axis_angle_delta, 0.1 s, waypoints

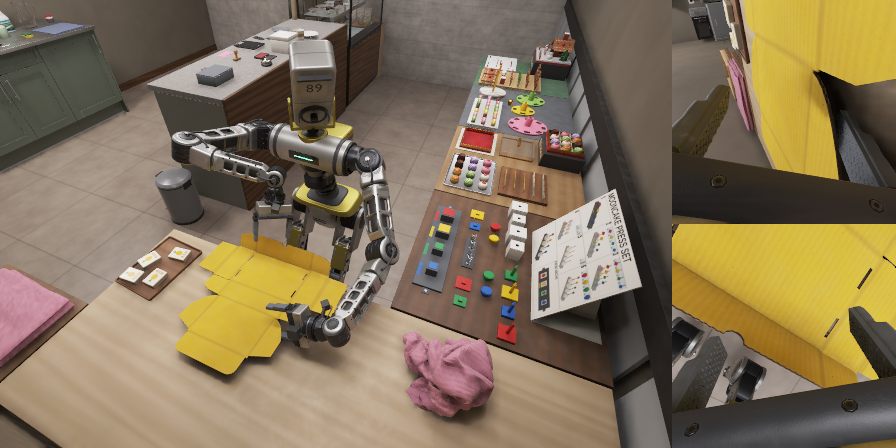R 328 -11 963, 38 4 -93, 72 -64 26, 100. L 566 154 904, 7 -93 -36, 30 36 -88, 85. Base. Camera 943 540 1780, -65 -32 -69, -45 89 0

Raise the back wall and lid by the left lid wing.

right position: 0.9 0.1 -0.1; rotation: 0.40 -0.10 -0.91 13.6
left position: 0.0 0.0 0.0; rotation: 0.63 -0.50 -0.60 0.5; gripper: 8.4
base: 0.0 0.0 0.0
